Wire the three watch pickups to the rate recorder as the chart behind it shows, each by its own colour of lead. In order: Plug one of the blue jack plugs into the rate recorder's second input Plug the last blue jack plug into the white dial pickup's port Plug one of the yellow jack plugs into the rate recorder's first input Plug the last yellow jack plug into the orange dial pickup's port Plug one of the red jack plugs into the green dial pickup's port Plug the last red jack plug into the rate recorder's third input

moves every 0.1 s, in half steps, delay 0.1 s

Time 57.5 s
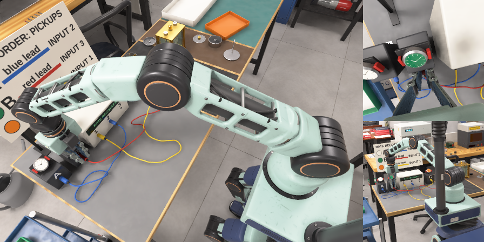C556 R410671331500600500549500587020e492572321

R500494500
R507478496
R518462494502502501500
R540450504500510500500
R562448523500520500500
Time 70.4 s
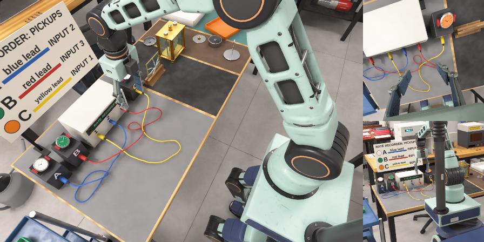C556 R453644373500600500549500587080e524541335

hold
hold
hold
hold
hold
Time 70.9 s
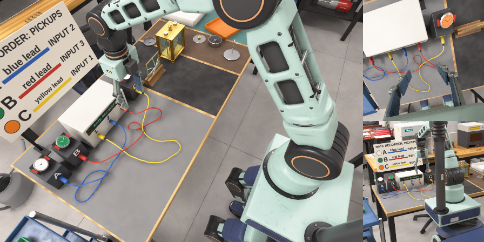C556 R453644373500600500549500587080e524541335

done
